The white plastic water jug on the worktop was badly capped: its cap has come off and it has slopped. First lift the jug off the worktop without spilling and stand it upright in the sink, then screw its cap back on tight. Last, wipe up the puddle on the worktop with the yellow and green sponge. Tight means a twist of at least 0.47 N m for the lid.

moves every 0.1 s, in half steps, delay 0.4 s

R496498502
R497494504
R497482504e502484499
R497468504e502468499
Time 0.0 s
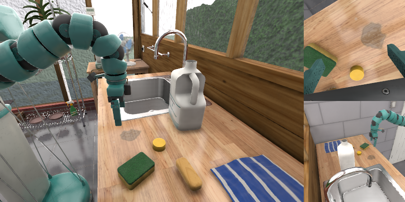C529 R472574367500600500493500600110e420516351

R496454502e502454499
R496444502e501446497
R498436501
R499460503
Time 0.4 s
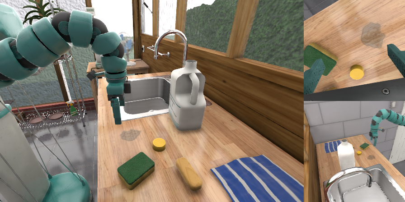C529 R472572367500600500493500600110e420515351

Re504490498
R498478501e502480499
R496458502e499460498
R496452502e501452497
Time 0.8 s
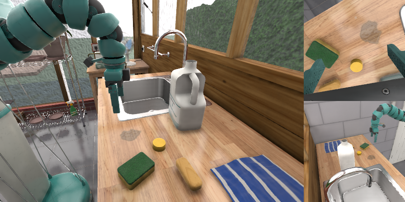C529 R471561367500600500493500600110e420504351

R496454502
Re504474498
R496474502e502476499
R497472504e500468500
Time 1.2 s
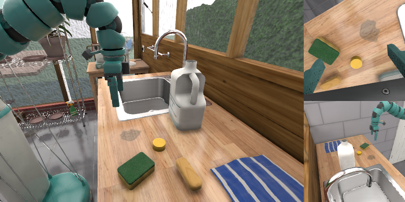C529 R472554367500600500493500600110e420499351

R496480502
hold
R497498504
hold
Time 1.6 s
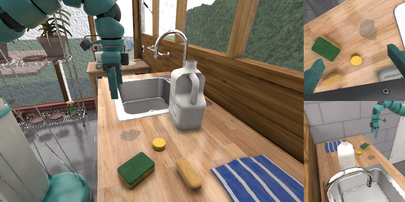C529 R472548367500600500493500600110e420492351

hold
R497496504499500498493
R504494507500498496500
R514492513501498493500
